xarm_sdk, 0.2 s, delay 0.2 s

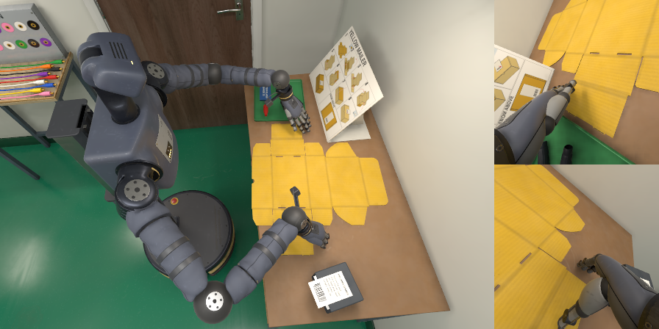R 556 -287 887, -21 3 -98, 97 -11 -21, 96, tips 15 -12 123, 21 106 124, 4 106 125, -13 107 122, -28 104 102. L 582 245 878, -16 23 -96, -73 62 27, 28, tips 54 -104 74, 26 -141 101, 4 -153 102, -17 -145 97, -40 -120 89. Base. Camera 360 -575 1901, 2 51 -86, 99 -10 -4
right.set_servo_cartesian([556.3, -286.6, 887.3, -168.0, -0.3, 83.5])
right.set_gripper_position(850)
right.move_thumb(14.9, -12.0, 123.1)
right.move_index(21.1, 105.7, 124.2)
right.move_middle(4.0, 106.3, 125.3)
right.move_ring(-12.5, 106.7, 121.6)
right.move_little(-28.1, 104.4, 102.2)
left.set_servo_cartesian([581.6, 244.9, 877.9, 164.1, 4.1, -131.4])
left.set_gripper_position(244)
left.move_thumb(53.8, -104.5, 74.5)
left.move_index(26.1, -140.6, 100.6)
left.move_middle(4.5, -153.5, 101.9)
left.move_ring(-17.3, -145.0, 97.3)
left.move_little(-39.6, -120.2, 88.7)
base.move(0.0, 0.0, 0.0)

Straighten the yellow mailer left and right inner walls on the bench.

right.set_servo_cartesian([555.2, -285.2, 872.9, -168.1, -0.2, 83.5])
left.set_servo_cartesian([580.1, 245.5, 863.6, 164.5, 4.2, -131.2])
left.set_gripper_position(251)
left.move_thumb(55.4, -103.8, 74.0)
left.move_index(26.6, -142.9, 97.5)
left.move_middle(4.3, -153.4, 102.0)
left.move_ring(-17.3, -145.1, 97.2)
left.move_little(-39.8, -122.4, 85.8)
